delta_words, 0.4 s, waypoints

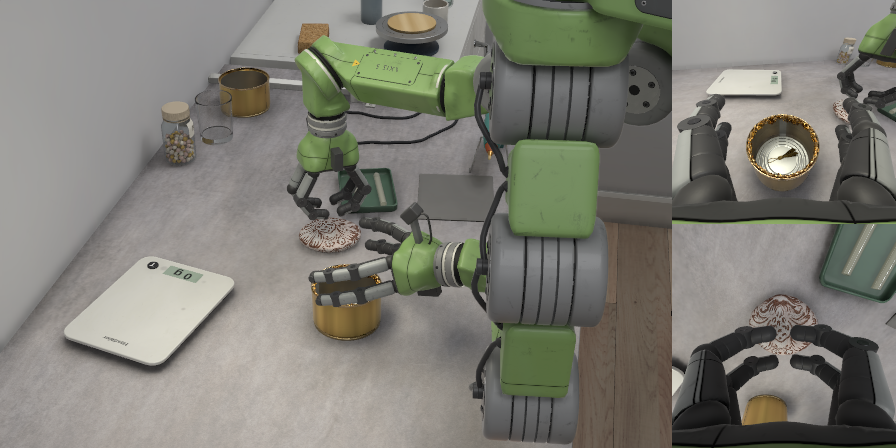R -28 902 1433, 0 100 -1, 94 0 33, 13, tips 18 -15 130, 18 14 130, -18 14 131, -18 -14 131. L -1 845 1215, -86 25 45, 47 0 88, 126, tips 18 74 147, 18 -74 147, -18 -74 147, -18 74 147. Camera 1711, -1 54 84, 100 2 0

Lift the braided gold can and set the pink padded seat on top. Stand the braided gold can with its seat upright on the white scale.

R left 1 near 2 tipaway 0 close 1t500499500i500500500m500500500r500500500 L right 0 tipaway 0
